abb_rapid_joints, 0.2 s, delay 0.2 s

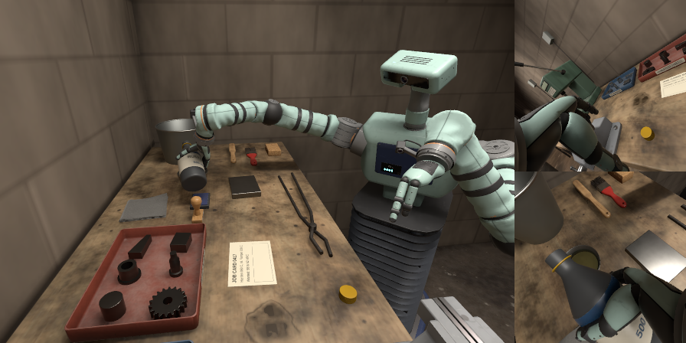R joints 112 76 -93 56 122 -119 -107, 611 -571 113, 48 -65 -59, -69 13 -71, 70, tips 12 -1 104, 19 84 105, 3 80 106. L joints 82 29 -18 104 72 -131 88, 625 85 172, 33 -9 -94, -94 5 -33, 61, tips 13 11 103, 13 -89 104, 6 -36 62. Torso joints 146. Camera 1140 152 455, -72 -57 -40, -62 78 -1
T_ROB_R: MoveAbsJ [111.7,75.7,-93.2,55.5,122.1,-119.0,-106.8], vmax, fine, tool0;
T_ROB_R: g_MoveTo 70.4;
T_ROB_R: Set_thumb [11.7,-1.0,104.1];
T_ROB_R: Set_index [19.2,83.9,104.8];
T_ROB_R: Set_middle [2.9,80.1,105.8];
T_ROB_L: MoveAbsJ [82.4,28.7,-17.7,103.8,72.4,-131.0,88.5], vmax, fine, tool0;
T_ROB_L: g_MoveTo 60.8;
T_ROB_L: Set_thumb [12.7,10.7,102.9];
T_ROB_L: Set_index [12.6,-88.9,103.7];
T_ROB_L: Set_middle [5.7,-36.4,62.5];
Set_torso [146.2];

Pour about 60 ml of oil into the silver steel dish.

T_ROB_R: MoveAbsJ [111.7,75.7,-93.2,55.8,119.8,-118.6,-108.3], vmax, fine, tool0;
T_ROB_R: g_MoveTo 55.2;
T_ROB_R: Set_thumb [17.2,51.6,92.6];
T_ROB_R: Set_index [17.1,48.7,105.7];
T_ROB_R: Set_middle [3.4,56.8,101.5];
T_ROB_L: MoveAbsJ [82.4,28.7,-17.7,103.9,72.5,-131.0,88.5], vmax, fine, tool0;
T_ROB_L: g_MoveTo 60.9;
T_ROB_L: Set_thumb [12.7,10.9,102.8];
T_ROB_L: Set_index [12.7,-89.1,103.6];
T_ROB_L: Set_middle [5.7,-36.4,62.6];
